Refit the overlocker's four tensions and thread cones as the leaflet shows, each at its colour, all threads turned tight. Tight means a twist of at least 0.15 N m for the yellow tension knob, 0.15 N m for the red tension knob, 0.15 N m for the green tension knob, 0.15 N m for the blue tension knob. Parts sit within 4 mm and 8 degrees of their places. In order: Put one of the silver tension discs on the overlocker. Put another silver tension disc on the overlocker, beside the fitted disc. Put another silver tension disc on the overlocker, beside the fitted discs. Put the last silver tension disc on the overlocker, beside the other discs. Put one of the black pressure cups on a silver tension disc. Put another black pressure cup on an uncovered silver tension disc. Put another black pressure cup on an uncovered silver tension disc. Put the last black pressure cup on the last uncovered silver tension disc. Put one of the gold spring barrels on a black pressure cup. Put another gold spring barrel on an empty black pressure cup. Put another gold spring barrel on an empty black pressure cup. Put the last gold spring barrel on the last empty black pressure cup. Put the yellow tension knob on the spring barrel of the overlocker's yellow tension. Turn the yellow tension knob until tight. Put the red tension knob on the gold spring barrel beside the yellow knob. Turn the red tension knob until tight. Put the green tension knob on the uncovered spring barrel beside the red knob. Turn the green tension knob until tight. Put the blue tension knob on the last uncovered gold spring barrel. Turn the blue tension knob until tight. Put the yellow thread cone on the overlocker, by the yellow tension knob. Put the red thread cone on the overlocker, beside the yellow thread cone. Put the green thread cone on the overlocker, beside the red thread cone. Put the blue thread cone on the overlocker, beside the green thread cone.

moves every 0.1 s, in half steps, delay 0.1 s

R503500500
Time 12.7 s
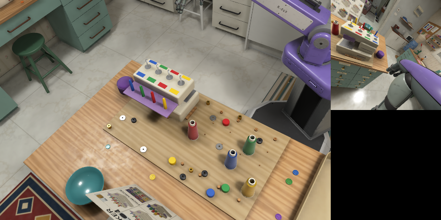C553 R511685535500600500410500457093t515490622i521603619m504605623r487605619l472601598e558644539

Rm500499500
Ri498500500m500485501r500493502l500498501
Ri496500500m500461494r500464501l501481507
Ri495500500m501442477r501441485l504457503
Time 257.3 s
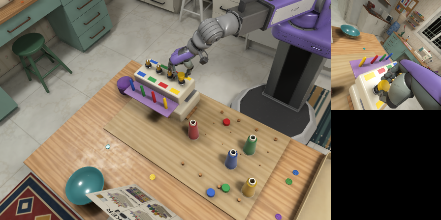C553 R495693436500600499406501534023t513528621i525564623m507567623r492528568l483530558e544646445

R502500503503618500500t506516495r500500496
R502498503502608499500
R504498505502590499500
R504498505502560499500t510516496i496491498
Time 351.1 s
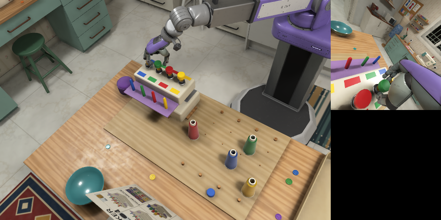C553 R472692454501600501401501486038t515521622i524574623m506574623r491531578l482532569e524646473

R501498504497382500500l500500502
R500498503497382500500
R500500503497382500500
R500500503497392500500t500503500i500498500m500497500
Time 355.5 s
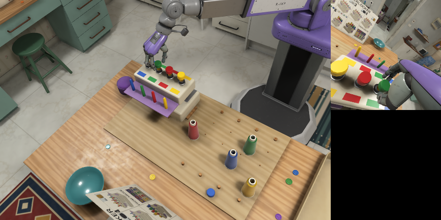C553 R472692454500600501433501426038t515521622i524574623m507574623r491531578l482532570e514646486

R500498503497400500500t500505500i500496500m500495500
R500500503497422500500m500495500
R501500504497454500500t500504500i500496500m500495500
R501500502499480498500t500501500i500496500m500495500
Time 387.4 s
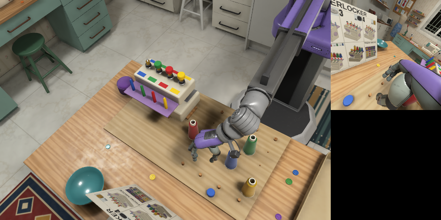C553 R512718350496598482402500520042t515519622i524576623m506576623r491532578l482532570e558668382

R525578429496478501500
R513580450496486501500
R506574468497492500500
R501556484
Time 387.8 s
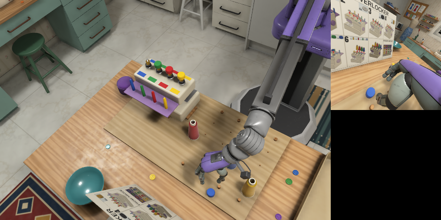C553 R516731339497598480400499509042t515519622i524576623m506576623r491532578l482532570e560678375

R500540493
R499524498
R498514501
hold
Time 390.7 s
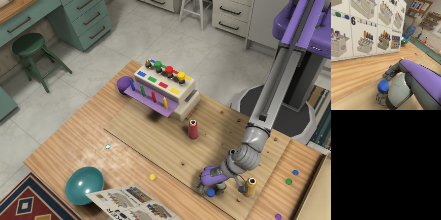C553 R516749335498598480400500508042t515519622i524576623m506576623r491532578l482532570e559695371

hold
Rt500505500i500496500m500494500
Rt500505500i500496500m500494500
Rt500505500i500496500m500494500
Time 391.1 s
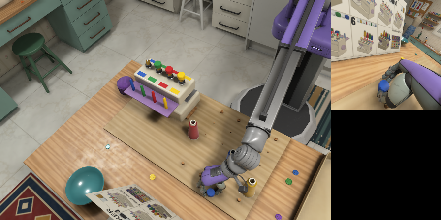C553 R516749335498598480400500508031t515525622i524572623m506569623r491532578l482532570e559695371

Rt499500500i500496500m500499500
Ri500496500
Ri500496500
Ri500496500
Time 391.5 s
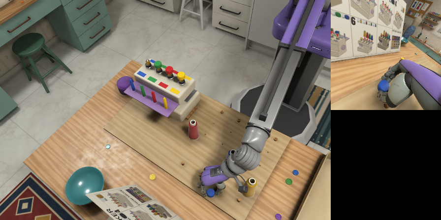C553 R516749335498598480400500508028t515525623i524567623m506568623r491532578l482532570e559695371

Rt500504499i499500500m500498499
Rt501511497i499497499m500494498r500499498l501500499
Rt502518495i499494499m500491497r500499496l501499496
Rt502520494i499491498m500490497l502499496
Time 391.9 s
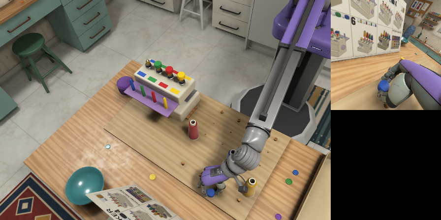C553 R516749335498598480400500508025t515527622i524567623m506567623r492531577l482532569e559695371

Rr500499496l502499496
Ri498490497m499489496r500499496l502500496
Rr500499496l501499496
Rr500499496l501499496
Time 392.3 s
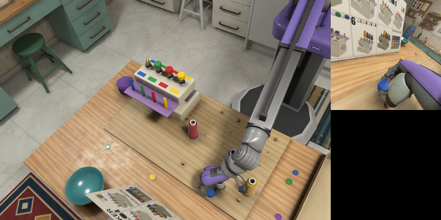C553 R516749335498598480400500508024t515527622i523566623m506567623r492530573l484531563e559695371

Ri499491498r500499496l500499496
hold
Rr500499496l500500498
Rr500499496l500501498
R500494503
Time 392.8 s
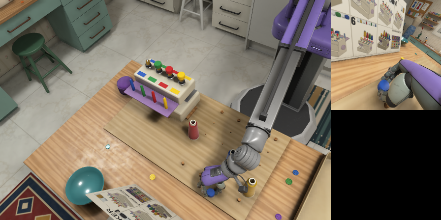C553 R516749335498598480400500508024t515527622i524566623m506566623r492529569l483530559e559695371

R500484503t501519494r500500496l500501498
R500466503
R499448506
R495432516r500500497
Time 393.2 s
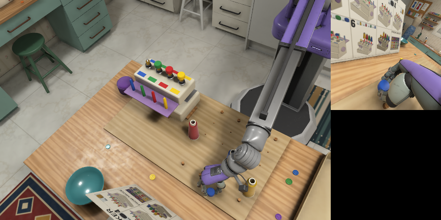C553 R516744335498598480400500508024t515527622i524566623m506566623r492528565l483531557e559690371

R488418531500498500500
R479412548
R472414566
R466422578
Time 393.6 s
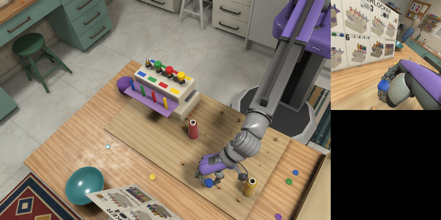C553 R513728342498598479400500508024t515527622i524566623m506566623r492528564l483531556e556675380

R462432586
R461442591
R459446595
R459450598503498500500
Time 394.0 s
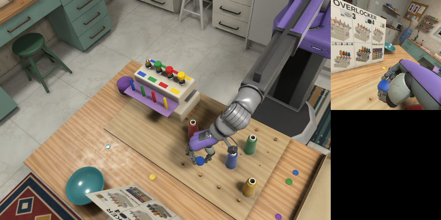C553 R505715359498598479400500507024t515527622i524566623m506566623r492528564l483531556e551664396

R456450598
R457452597
R457452597
R457452599
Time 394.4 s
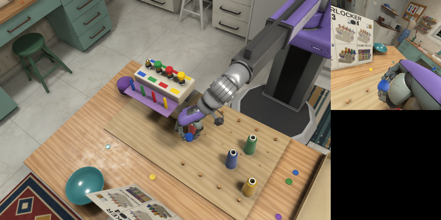C553 R497705378498598480400500506024t515527622i524566623m506566623r492528564l483531556e544656414

R457452599
R457454599503500500500
R457454599
R455458601
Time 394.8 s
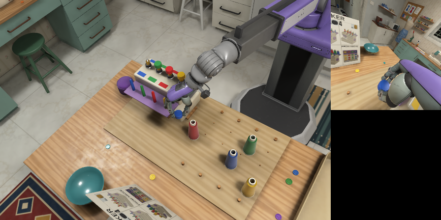C553 R490696395498598481400500506024t515527622i524566623m506566623r492528564l483531556e539650427

R455460601
R455464601502498499500
R455466603
R455472603
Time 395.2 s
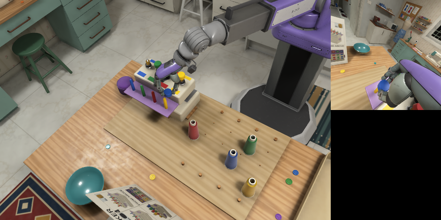C553 R481688415499598481400500506024t515527622i524566623m506566623r492528564l483531556e532643444

R455476603501500502500
R453478605
R453482607
R453488607
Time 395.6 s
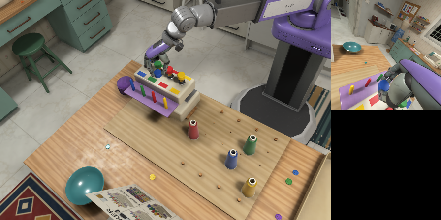C553 R471682438499598482400500505024t515527622i524566623m506566623r492528564l483531556e523638466

R453494605503500500500
R458502594t500518494m500491497
R467512580
R477520557
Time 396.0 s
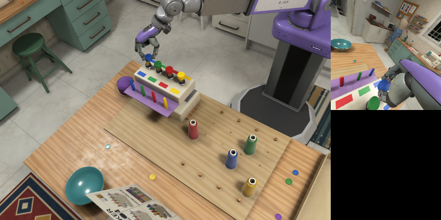C553 R462682458499599483400500505024t514527622i524566623m506567623r492528564l483531556e515638481

R488528531
R497526510
R501518502
R503508500
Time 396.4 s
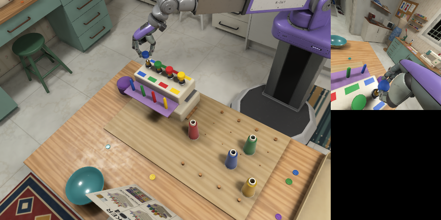C553 R459687464499599483400500505024t513528622i524566623m506567623r492528564l483531556e514642484

hold
hold
Rt503518494m500490496
hold
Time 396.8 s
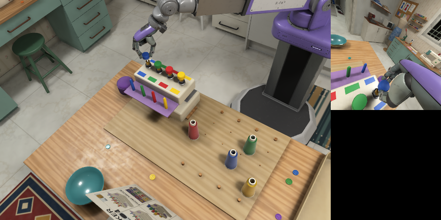C553 R459687464499599483400499505024t514527622i524566623m506567623r492528564l483531556e514642484

hold
hold
R504500502
hold
hold
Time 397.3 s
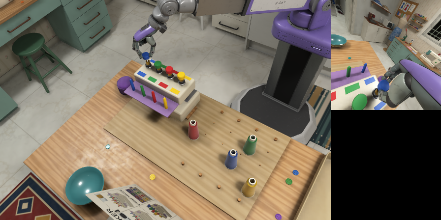C553 R459687464499599483400499505024t514527622i524566623m506567623r492528564l483531556e514642484

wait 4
R502508503
R504514502
R504516502
R501512502
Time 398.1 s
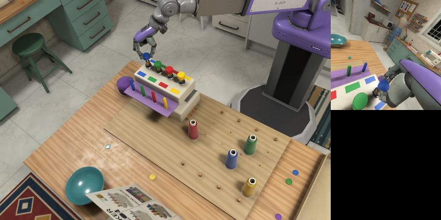C553 R460689464499599483400500505024t514527622i524566623m506567623r492528564l483531556e515644484

R501508502
R501506502
R502504503
hold
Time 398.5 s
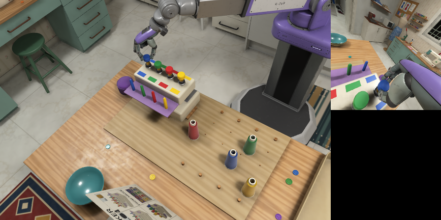C553 R460691464499599483400499505024t514527622i524566623m506567623r492528564l483531556e515645484

hold
R501500502
hold
R501502502
R501504502
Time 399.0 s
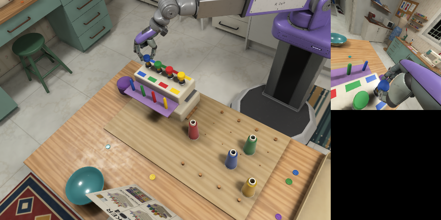C553 R460691464499599483400499505024t515527622i524566623m506567623r492528564l483531556e515646484

R501506502
R501506502
Rt501513496i499494499m500493498
R501504502t500504499i500498500m500498500r500500499
Rt500499500i500501500m500501500r500500501
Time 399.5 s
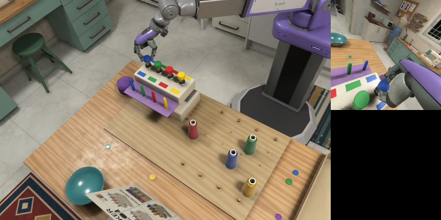C553 R460691464498599483400499505026t515526622i524566623m506567623r492528564l483531556e515646484

Rr499500500
Ri500501500m500501500r500500499
Rt500499500i500501500m500501500r500500499
Rt500497500i500504500m500504500
Rt500494500i500506500m500507500r500500503l500500502
Rt500496500m500506500r500501506l500500508
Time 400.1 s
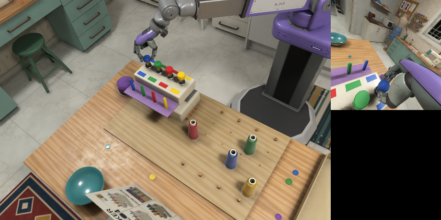C553 R460692464499599483400499505031t515524622i524569623m506570623r492528564l483531556e515646484

R502500503m500503500l500499509
Rr499502509l499501507
Rt501501500i500501500l500500503
Rr499502505l500501502
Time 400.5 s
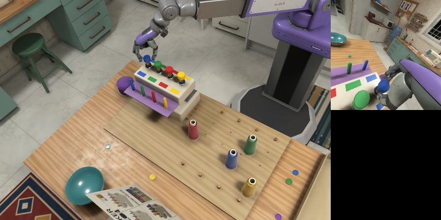C553 R460692464499599483400499505039t514520622i524573623m506574623r492530573l482531565e515646484

Rr500501503l500501506
Rr500501502
hold
R501500502502482499500
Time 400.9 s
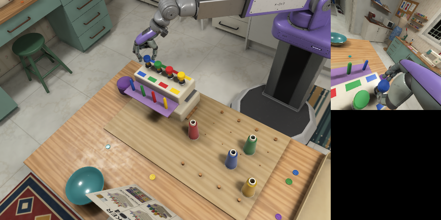C553 R460692464499599483400499505038t515521622i524574623m506574623r491531578l482532570e515646484

R500500500506454501500
R500500500508420501500
R502500499511394504500
R502500499510380507500
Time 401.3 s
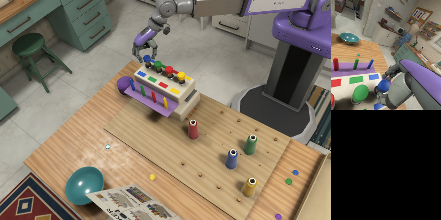C553 R460692463504599489405500468038t515521622i524574623m506574623r491531578l482532570e508646491

R503500500510374510500t500501500
R501500502507386510500t500504500i500497500m500496500
R501500502504404509500t500506500i500496500m500495500
R502500503502436506500i500496500m500495500
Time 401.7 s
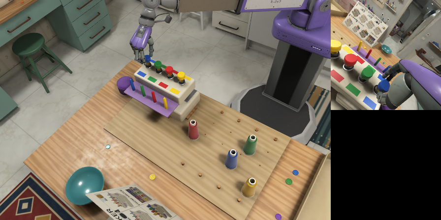C553 R460692463503600499450500413036t515522622i524574623m506574623r491531578l482532570e496645497

R504500502500470503500t500505500i500496500m500495500
Rt499499499i500496500m500495500
Ri500496500m500495500
Ri500496500m500500499
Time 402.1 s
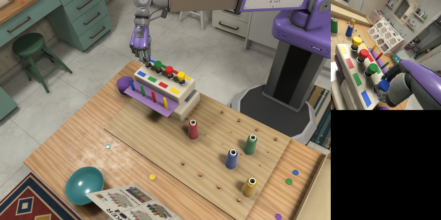C553 R460692464500600500477500403027t516525622i524568623m506567623r491531578l482532570e490645498

R501500502500506500500t499500500i500496500m500501500
R501500502500528500500i500496500
R501500502500556500500t500503500i499499500m500498500
R501500502500586500500t500507498i499497499m500495498r500499497l501500498
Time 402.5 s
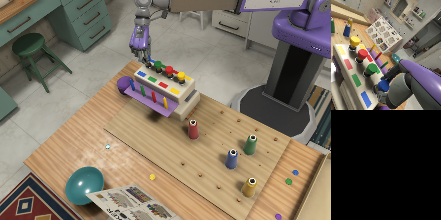C553 R460692463500600500465500406028t515524622i524565623m506568623r491531578l482532570e495645497

R501500502500606500500t501507498r500499496l502499496
R502500503501616502500t501508498i499496499
R502500503501616502500t501508498i499496499m500495499r500499496l502499496
R501498502501616502500t501508498i499495499r500499496l501499496
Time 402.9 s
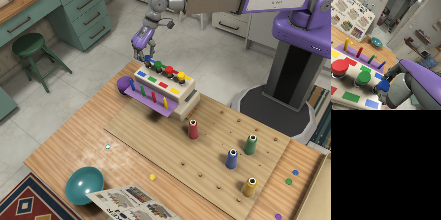C553 R460692463501600500412501452024t515527621i524566623m506567622r492531575l483531566e510645487

R501498502501618502500t500509498i499493499m499493498r500499496l501499496
R502498503501620502500r500499496l501499496
R502500503503618500500r500499496l501500497
R502500503503618500500r500499496
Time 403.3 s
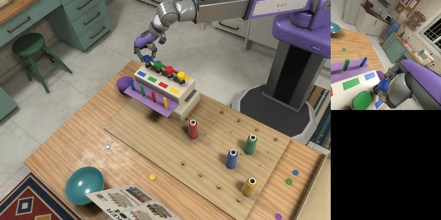C553 R460692463500600498405501531024t515527622i524565623m506567623r492529571l484530561e512645469

R502498503503618500500r500499496l500501498
R502498503502618499500
R504498502503614498500t500507498i499496499m500496499
R504498502503598498500t500502500i500499500m500499500r500500501l500500501
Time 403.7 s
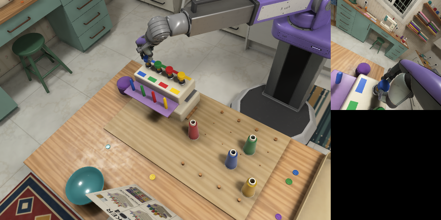C553 R460692464499600498456501590024t516527622i524565623m506566623r492528568l483530559e499644453

R503498500502574499500t499500500i500501500m500501500
R503498500502540499500t500499500
R503500500500508497500i500501500m500501500
R501500502499474498500t500499500m500501500
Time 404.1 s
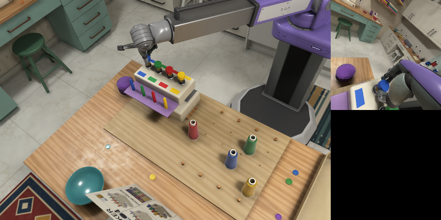C553 R460692464499600500498500600027t515525622i524567623m506568623r492528569l483530559e490644449

R501502502500444500500t500497500i500503500m500504500
R501502502500414500500t500494500i499508499m500506500r500501503l500500502
R503500500500392500500i499507500
R503500500498384501500t500497500l499501508
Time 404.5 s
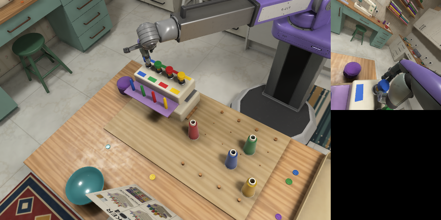C553 R460692464501600500457500590036t515522622i524572623m506572623r492529571l483530560e502644455

R501500502500382503500t499500500i500501500r499502506
R501500502500382503500r499502505l499501507
R502500503498380501500r500501503l500502505
R502500503497382502500t500501500r500501502l500501502
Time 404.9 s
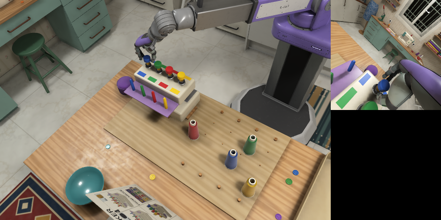C553 R460692463501600501405501531039t515520622i524574623m506574623r491531577l482531568e513645472

R501498504497382502500l500501502
R501498504497382502500
R500498503497382502500
R500500503496382501500
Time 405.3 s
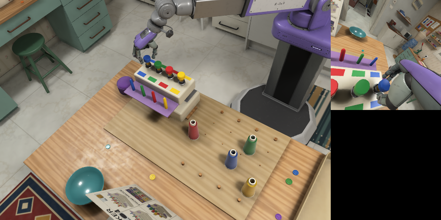C553 R460692463501600501412501452038t515521622i524574623m506574623r491532578l482532570e508645490

R500500503497386500500t500502500i500497500m500497500
R501498504497402500500t500505500i500494500m500494500
R500498503497426500500
R501500504497458500500t500505500i500494500m500494500
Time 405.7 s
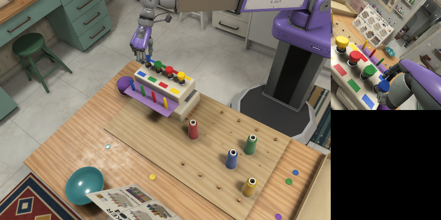C553 R460692463500600501465501406032t515524622i524570623m506570623r491532578l482532570e492644497

Rt500504500i500494500m500494500
Rt500499500i500494500m500494500
R501500502t500503499i500498499m500498499
Rt501508498i499496499m500496498r500499497l501500499
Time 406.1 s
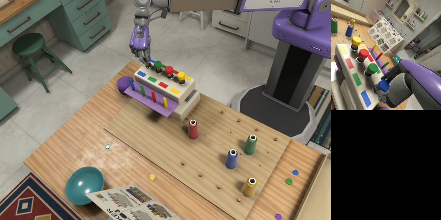C553 R460692463500600500477500403026t515525622i524566623m506566624r491532578l482532570e490645498

R502500503500516500500t501514496i499495499m500495497r500499496l502499496
R501500502500542500500
R503500500500572500500t501511497i499493499m500493498r500499496l502499496
R503500500500596500500t501509498i499494499m500494499r500499496l501499496
